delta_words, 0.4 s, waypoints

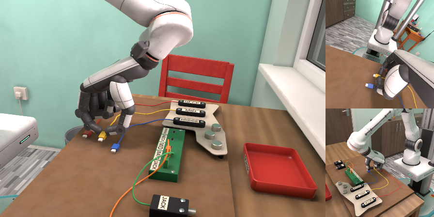R -120 309 542, -2 98 -18, -94 4 34, 0, tips 24 50 154, 26 80 156, 9 61 96, -14 57 86, -30 57 77. Base. Camera 1106, 2 40 92, 100 -6 0

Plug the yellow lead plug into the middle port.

R right 19 up 12 near 2 tipaway 12 cw 9 tipright 8t501507497i501494497m500501495r499501495l500501496
